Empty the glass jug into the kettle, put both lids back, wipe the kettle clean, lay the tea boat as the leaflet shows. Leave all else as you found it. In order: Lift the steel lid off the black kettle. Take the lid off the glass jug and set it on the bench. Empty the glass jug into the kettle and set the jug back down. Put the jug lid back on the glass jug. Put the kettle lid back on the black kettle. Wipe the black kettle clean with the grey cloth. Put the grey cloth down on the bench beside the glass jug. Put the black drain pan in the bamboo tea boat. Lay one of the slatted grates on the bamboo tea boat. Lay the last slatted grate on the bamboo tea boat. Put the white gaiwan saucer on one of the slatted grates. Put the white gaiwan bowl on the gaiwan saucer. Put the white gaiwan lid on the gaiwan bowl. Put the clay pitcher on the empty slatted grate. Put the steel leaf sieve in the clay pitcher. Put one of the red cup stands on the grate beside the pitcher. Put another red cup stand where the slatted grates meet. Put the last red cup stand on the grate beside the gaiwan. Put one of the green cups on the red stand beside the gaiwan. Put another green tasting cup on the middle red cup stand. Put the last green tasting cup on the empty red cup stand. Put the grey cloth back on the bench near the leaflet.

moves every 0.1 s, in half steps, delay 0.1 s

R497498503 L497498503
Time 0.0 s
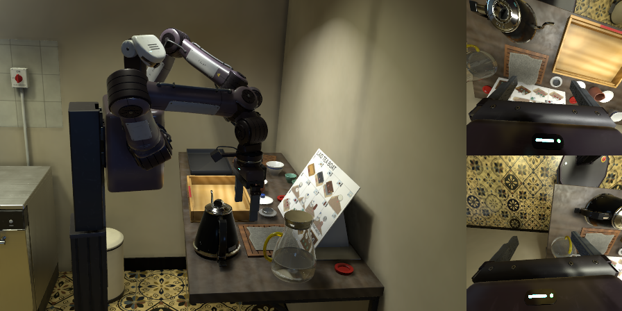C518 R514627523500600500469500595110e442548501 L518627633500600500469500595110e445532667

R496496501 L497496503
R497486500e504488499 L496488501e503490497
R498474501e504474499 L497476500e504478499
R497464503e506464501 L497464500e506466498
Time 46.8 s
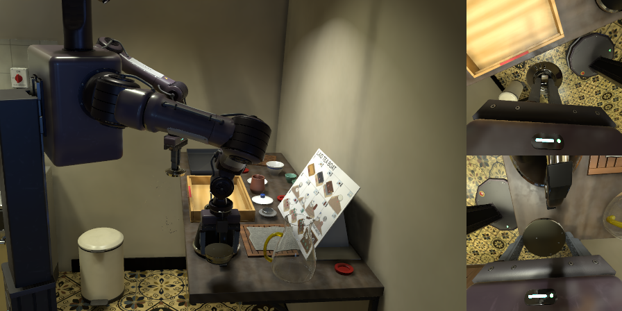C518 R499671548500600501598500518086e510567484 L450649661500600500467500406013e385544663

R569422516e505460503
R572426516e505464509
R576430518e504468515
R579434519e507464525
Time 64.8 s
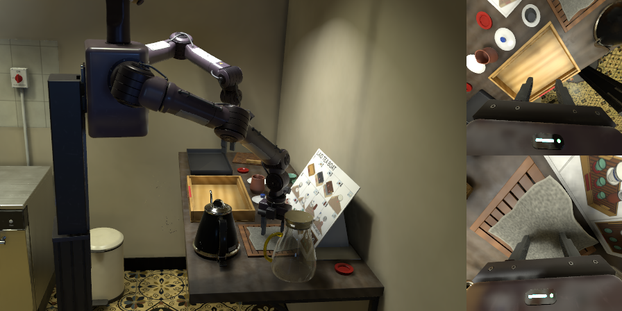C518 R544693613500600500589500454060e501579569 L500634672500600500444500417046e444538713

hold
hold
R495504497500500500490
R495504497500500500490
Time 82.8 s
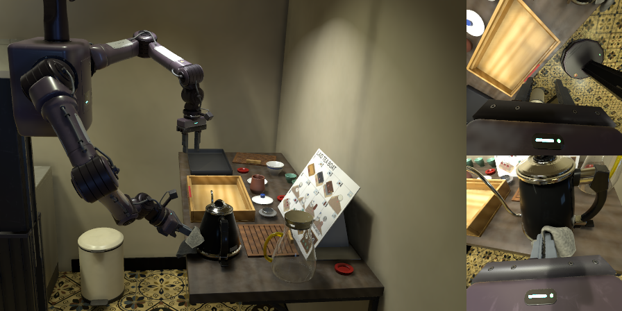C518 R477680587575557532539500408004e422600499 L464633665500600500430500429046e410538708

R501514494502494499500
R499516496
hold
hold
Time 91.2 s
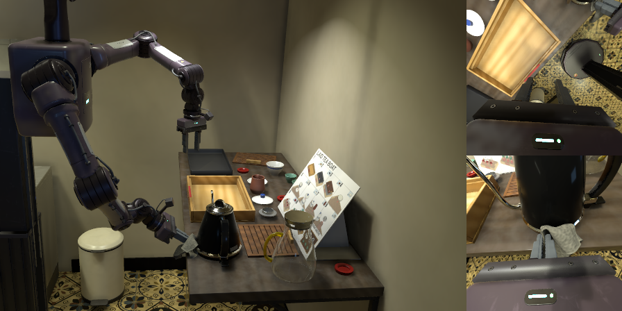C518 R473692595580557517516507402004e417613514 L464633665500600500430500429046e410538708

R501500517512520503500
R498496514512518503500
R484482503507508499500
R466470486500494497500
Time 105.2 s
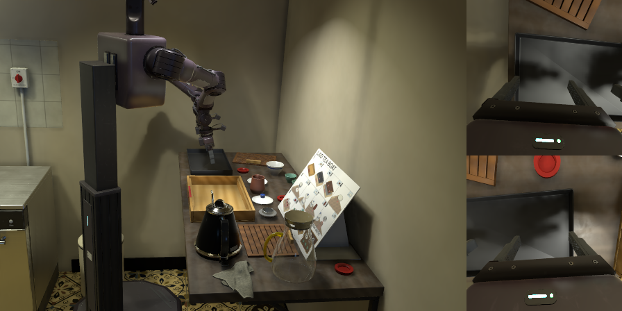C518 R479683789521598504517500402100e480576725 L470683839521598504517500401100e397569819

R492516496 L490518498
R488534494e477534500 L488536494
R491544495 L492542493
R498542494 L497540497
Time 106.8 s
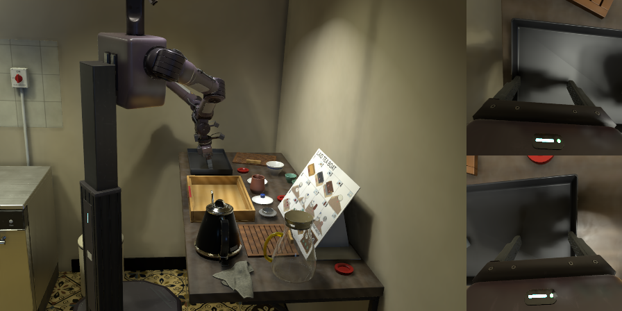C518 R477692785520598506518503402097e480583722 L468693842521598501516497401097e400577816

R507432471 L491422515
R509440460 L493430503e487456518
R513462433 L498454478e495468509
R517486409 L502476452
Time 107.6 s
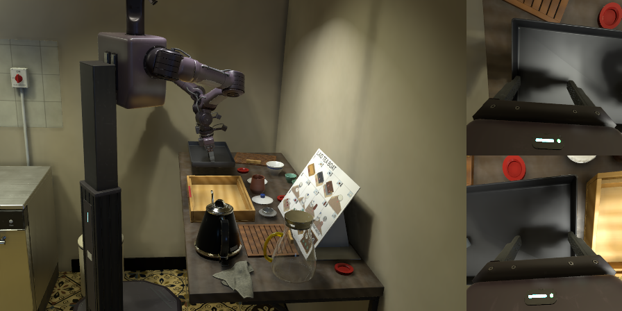C518 R480677764520598507517504402097e500572707 L471678821520598501516497401097e395566821

R515504388e536488440 L507496433
R515504388 L507496433
R517504387 L507498433
R517506387 L507498433
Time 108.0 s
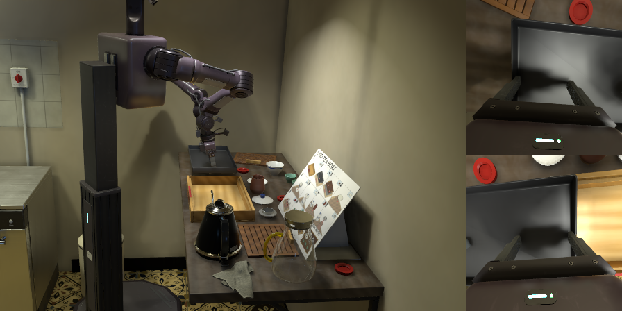C518 R483677745520598507517504401097e508570693 L474678802520598500516497401097e399567819

R517506387 L509498431507498499500
R515504388 L507498433
R512504388492502499500e514484425 L507498433e543508473
R512504388e508492411 L509498434
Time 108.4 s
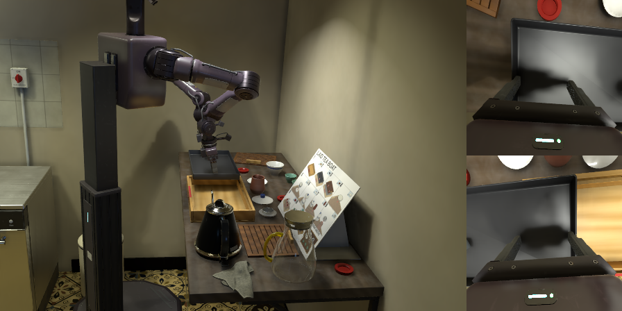C518 R486677725520598507516504401097e513568676 L476678782521598500515497401097e406570815

R514504389e503498392 L509498434
R511506389493500501500e490504382 L507500433
R511504389e481498374 L507500433
R511504389e467494373 L509498434507500499500
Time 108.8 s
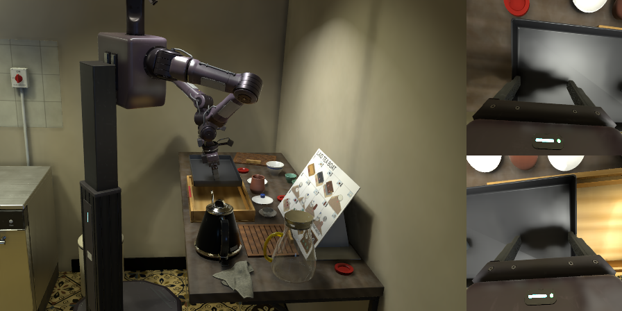C518 R489677706521598507516503401097e513567654 L479678762520598500516497401097e415573808

R511504389e453490374 L509498434
R511504389e445480383 L507500435
R509504390e443468397 L507500435
R509504390493502501500e435466406 L508500437
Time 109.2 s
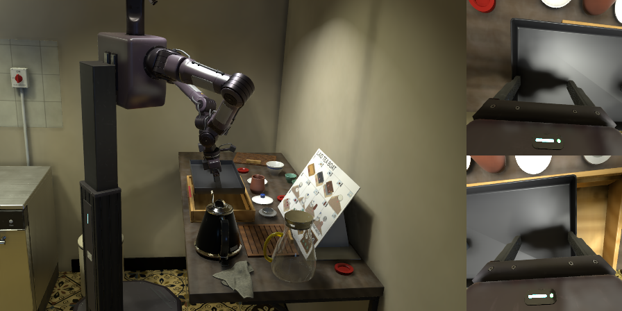C518 R491677686521598507516503401097e504564626 L482677743520598500515497401097e424577797

R512504390e431464414 L510500436
R510504394 L508500440
R505502427 L504500473
L501500507
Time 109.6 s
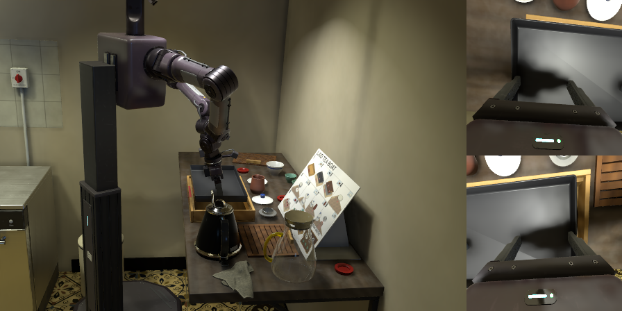C518 R494677668521598507515503401097e490556608 L484677724520598500515497401097e431581783

R499502480
L497500528506498501500
hold
hold
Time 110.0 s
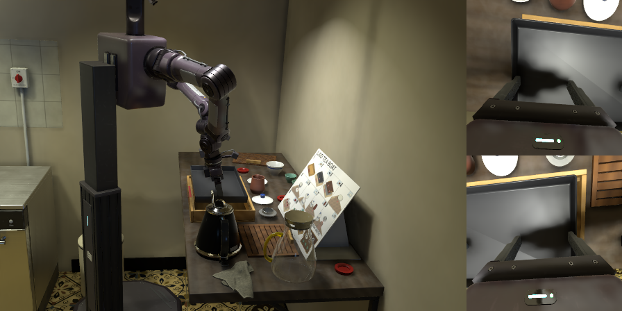C518 R494677668520598506516503401097e488555607 L484677724520598500515497401097e432581782

hold
hold
hold
hold
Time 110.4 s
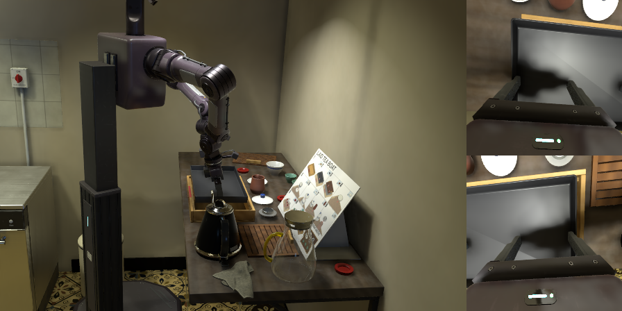C518 R494677667520598507516503401097e488555607 L484677724520598500515497401097e432581782

R505508465497502505500 L503500510509500505500
R510514451499502511500 L509500498512500511500
R508522453 L506506501512498508500
R504524466 L500516513
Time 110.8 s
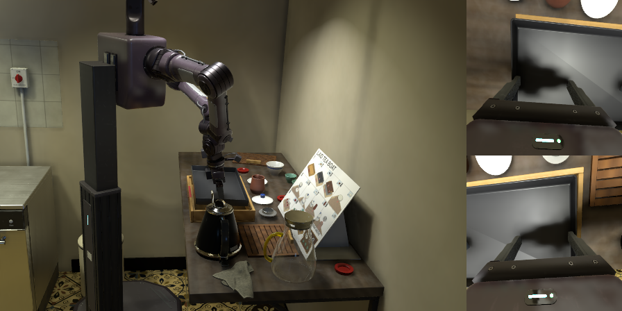C518 R495679664516598509515507401097e486554605 L486677721515599502514500401097e434581776

R500518474 L498514520
R498510476 L496508521
R499510473 L495508519
R500514474 L496512521
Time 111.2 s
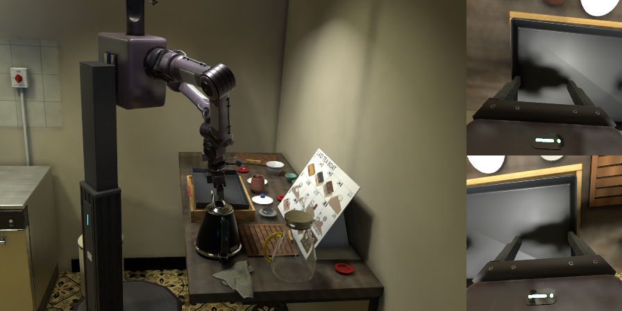C518 R495682663515598509515507401098e487555606 L486680719515599503514501401098e435582773

R502512478 L502510524
R507510479 L504508525
R505518478 L502516524
R499530480 L497528525
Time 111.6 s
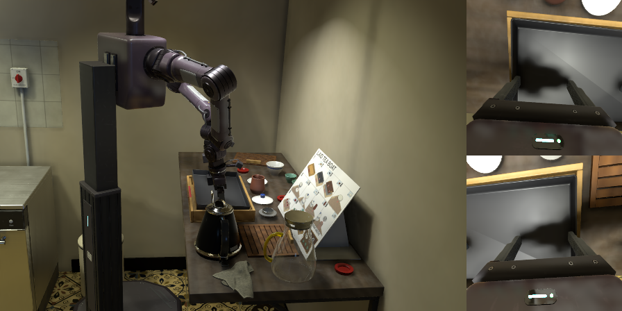C518 R496684663515598509515507401098e489556607 L487682719515599503514501401098e435583771

R495532484493502495500 L494530531506498495500
R494530487494502489500 L491526533508498491500
R495524484 L494522531508498491500
R498518478495500497500 L494516525e493514501
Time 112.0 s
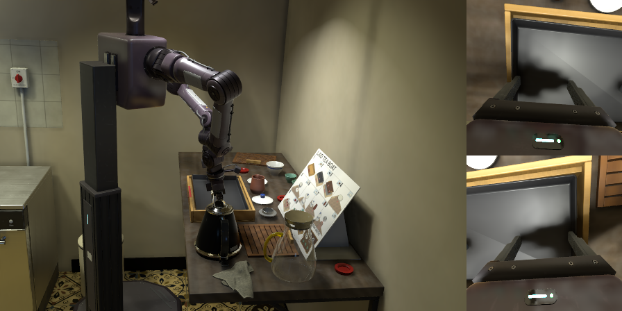C518 R496691664519598509515506401098e493560612 L487688720519598503515500401097e433586772

R500510472 L497510518e494516492
R502506468 L498506514e495512491
R501510469489500499500 L498512514503500500500e495510497
R502510473486500498500 L498518520500500500500
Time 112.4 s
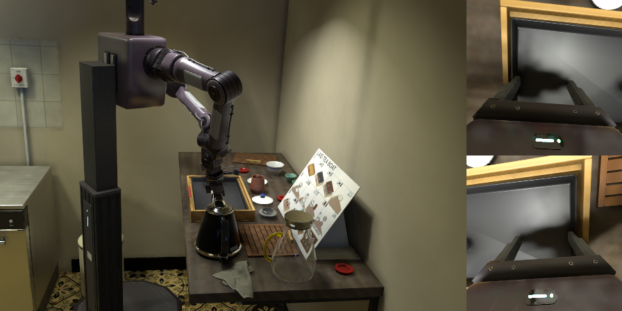C518 R496692663520598509515506401097e493561612 L487690719520598503514500401098e432589771

R501510476 L498514522
L498506522
R501506476494502499500 L498502522506498501500
hold
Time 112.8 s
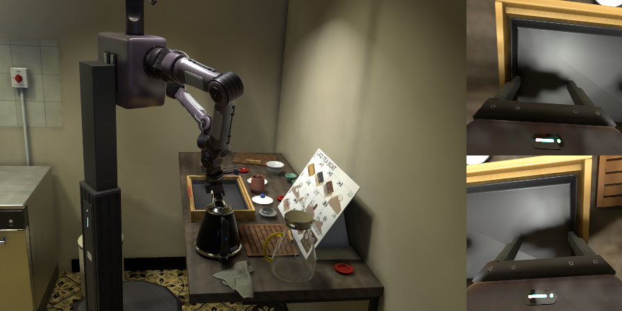C518 R496692663520598506515503401097e495562614 L487692719521598501514498401098e431590771

hold
hold
Le487520506
L496502521e472540507
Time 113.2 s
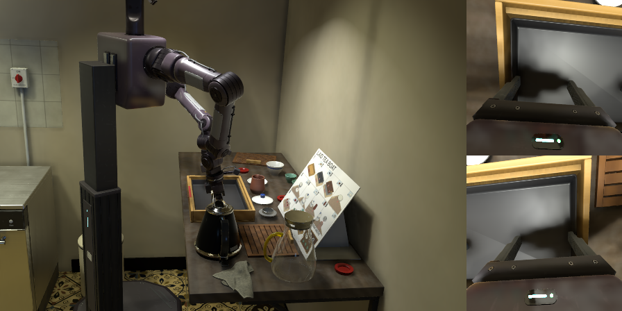C518 R496692663520598506515502401097e495562614 L487692719521598501514498401098e431590772

Le465544505
Le464544500
Le463542499
Le463542496
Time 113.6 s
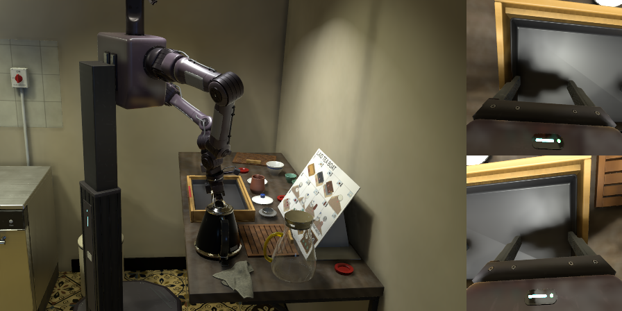C518 R496692663520598505515502401098e495562614 L487692719521598501514498401098e424599772

Le463540492
R499506480 L497504518e470532488
R497506490 L498502510e487514484
R496506501 L500502500
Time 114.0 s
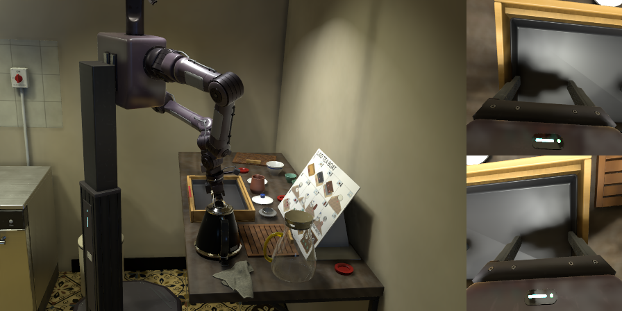C518 R496692663520598505515502401098e495562614 L487692719521598501514498401098e416608770

R493504511 L501502489
R493486516 L501484482
R495440519 L501438482
R495420517 L500418487
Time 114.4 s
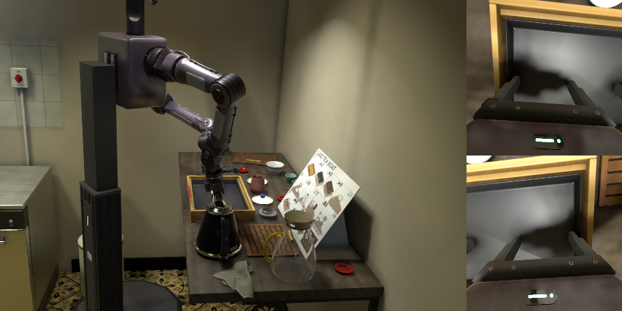C518 R495690665520598503515500401100e496563616 L487690716520598503515500401100e417608767

R493450508 L497448493
R496486501
hold
hold
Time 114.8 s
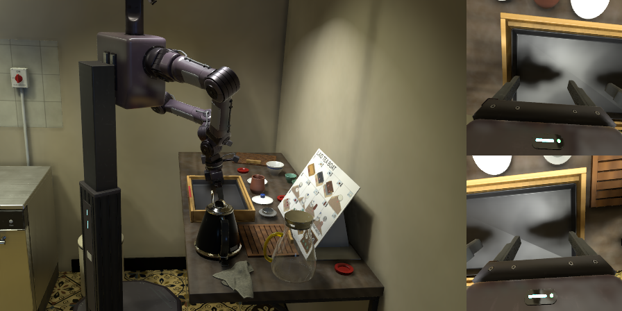C518 R495681667521598503515500401100e492558610 L487681715521598503515500401100e417608767

hold
hold
R494496502 L494498502
hold
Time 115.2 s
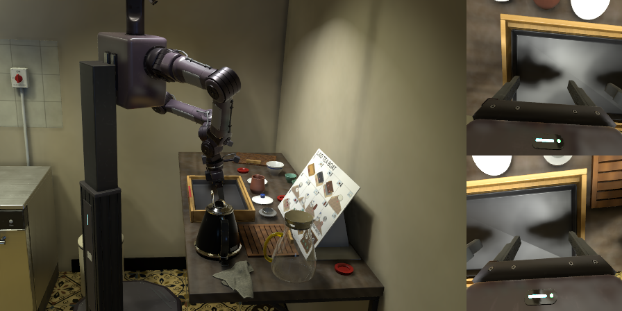C518 R495681667520598503515500401100e492558610 L488681715520598503515500401100e418607767

hold
hold
R497500500
hold
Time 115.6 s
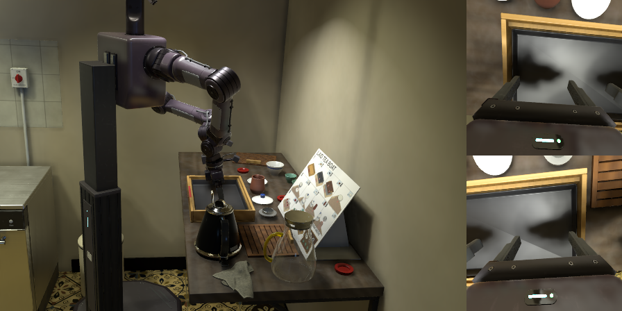C518 R495681667521598503515500401100e492558610 L488681715520598503515500401100e417608767

hold
hold
hold
Re495502497
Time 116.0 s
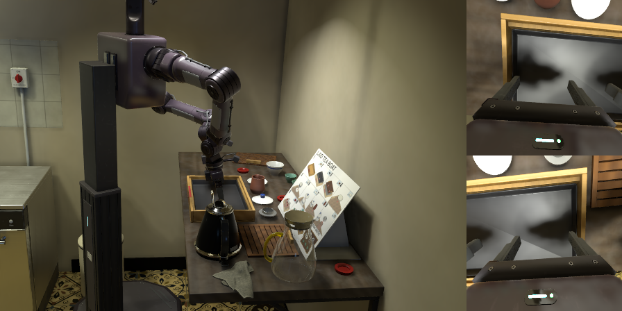C518 R495681667520598503515500401100e492558610 L488681715520598503515500401100e417608767

hold
hold
hold
hold
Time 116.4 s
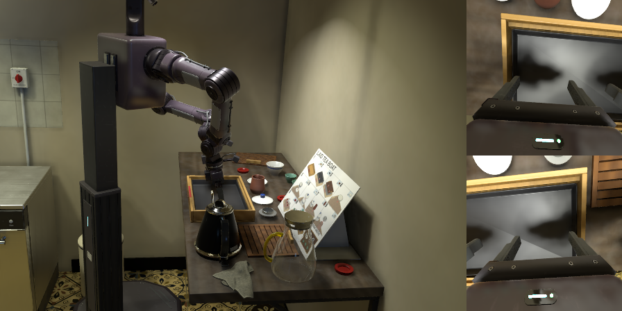C518 R495681667520598503515500401100e491558610 L488681715520598503515500401100e417608767

Re500500503
Re500500503
Re498500501
Re496500498
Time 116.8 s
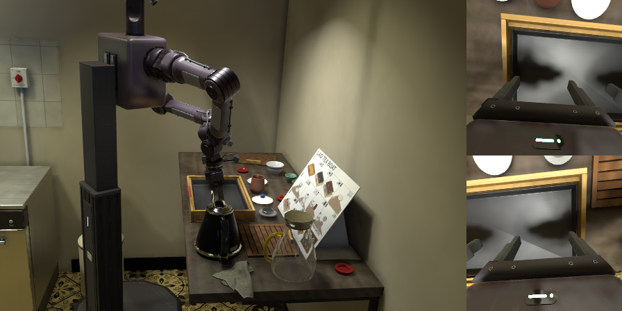C518 R495681667520598503515500401100e491558610 L488681715520598503515500401100e417608767

Re496502498
Re497500500
Re498500501
Re497502500
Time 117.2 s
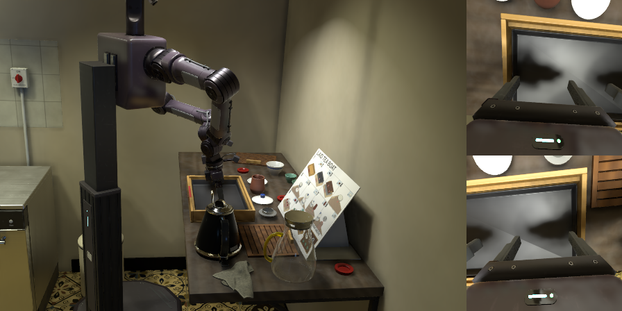C518 R495681667520598503515500401100e491558610 L488681715520598503515500401100e417608767

Re497502500
Re497500500
Re499500498
Re499502498
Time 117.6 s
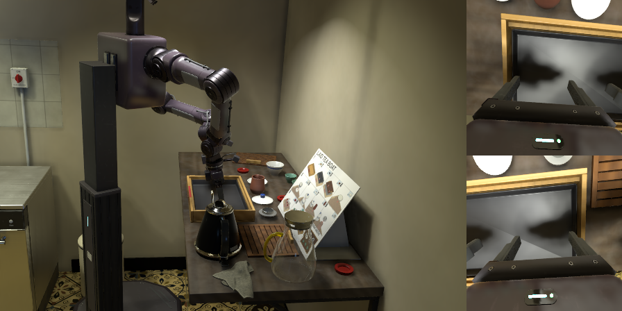C518 R495681667520598503515500401100e491559609 L488681715520598503515500401100e417608767

Re499502498
Re497502500
Re482514484
hold
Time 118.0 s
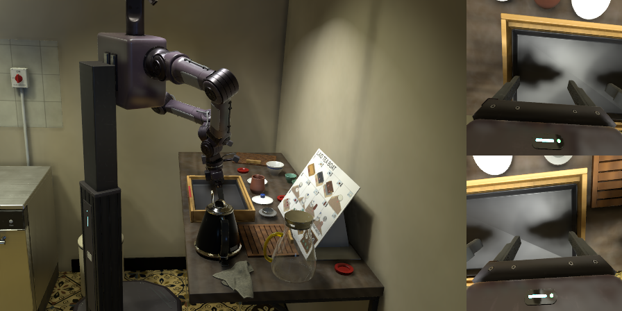C518 R495681667520598503515500401100e490559609 L488681715520598503515500401100e417608767

Re471518477
Re466518474
Re460520473
Re451526470
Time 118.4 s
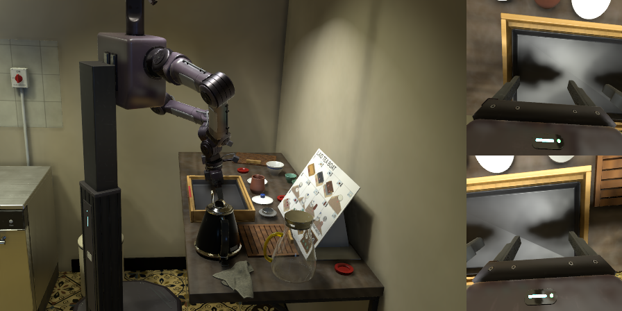C518 R494682668520598504515501401100e487562607 L488681715520598503515500401100e417608766

Re440536466
R504490505e446538474 L496494501
R523460522e479522493 L497476500
R545434543e517512512 L498464501
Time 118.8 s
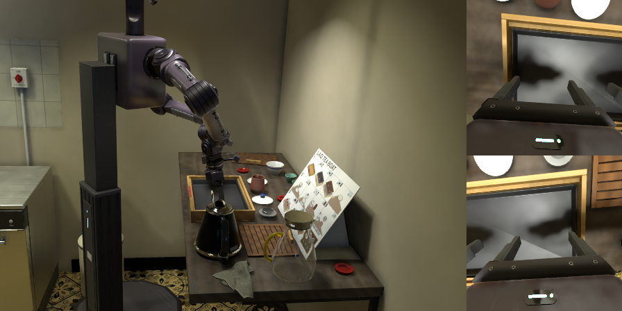C518 R496680668520598503515500401100e476568601 L487680715520598503515500401100e417609766

R557428549e536512525 L498476501
R559430548e527534527
R533428528e506530513
R489424496e482506491
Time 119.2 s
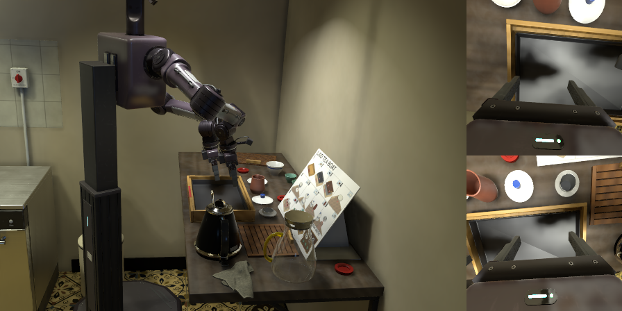C518 R508664678521598504515501401100e480572605 L488676716520598503515500401100e417608766

R458424470500500500500e449502472
R434434450
R427448438e385512459
R451468455e425494473
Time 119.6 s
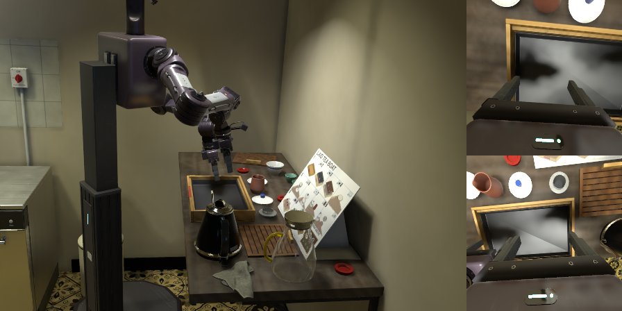C518 R499649671521598504515501401100e468576599 L487676715520598503515500401100e417608766

R482490484
hold
hold
hold
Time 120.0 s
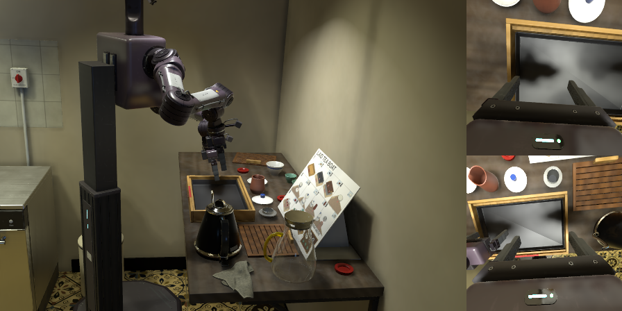C518 R495646667520598504515501401100e458575596 L488676715520598503515500401100e417608766

hold
L493496498
L493496498
R497498500
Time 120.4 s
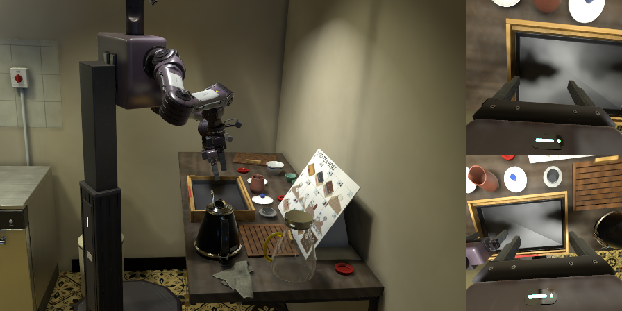C518 R495646667521598504515501401100e457575596 L487676715520598503515500401100e417608766

hold
hold
hold
hold
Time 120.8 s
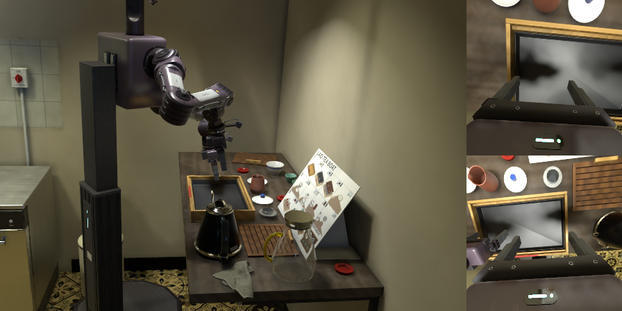C518 R495646667520598504515501401100e457575596 L487676715520598503515500401100e417608766

R496498501 B503501494
B508502483
B514503468
L500500503 B521504455
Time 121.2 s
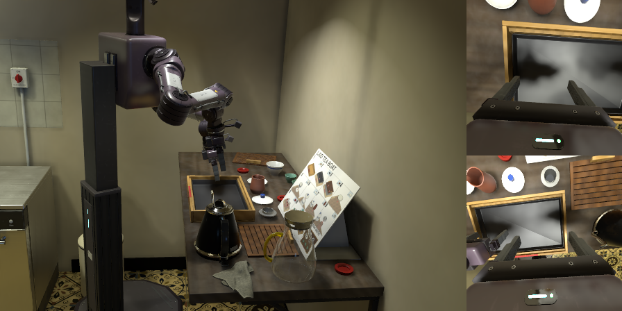C518 R495646665521598503511501401100e456575595 L489676713521598503511500401100e419608766

B526505445
B530506437
B532506431
B533506428
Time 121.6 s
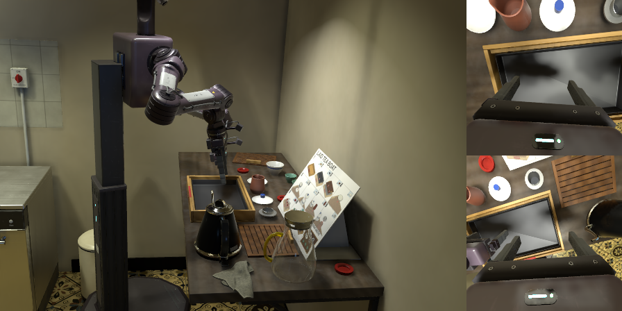C518 R496646657521598499494501400100e446575595 L499676705521598499493500400100e438608769

B533506429
B531506433
B528505440
B524504449
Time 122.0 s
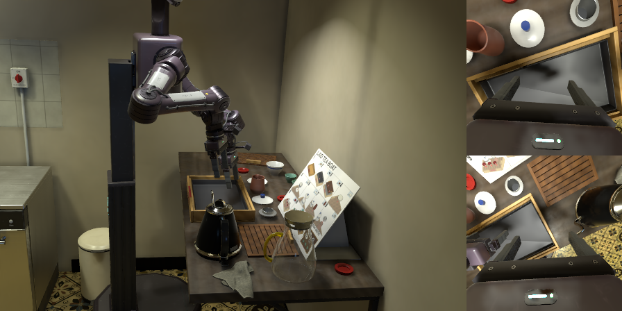C518 R495646646520598495473501404100e432575596 L507676693520598495472500404100e462608768

B518504460
B511503474
B505501488
hold
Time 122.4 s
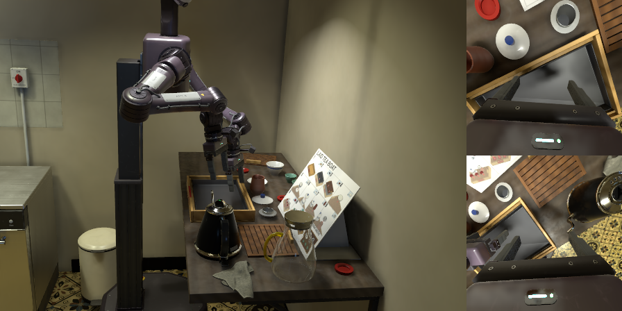C518 R493646641519598493462501407100e424576598 L511676686519598493462500407100e476608765

hold
hold
hold
R523510494506526501500 L499484550501500504500
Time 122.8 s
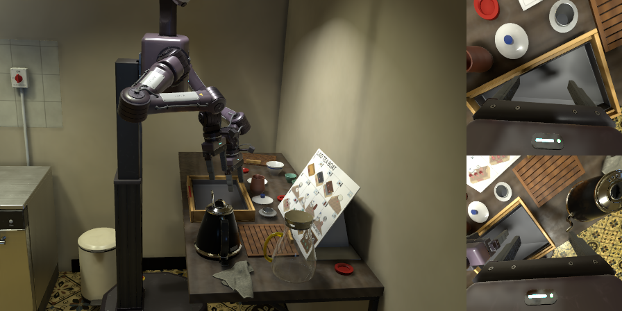C518 R493646640520598493462501407100e424575598 L510676686519598493462500407100e476608765

R543520486510550500500 L497470589e505504557
R540518489508544501500 L500474582501500504500e545464566
R526512494506530501500 L498482561e558444551
R518508493504524499500 L497486551504500505500e545452541
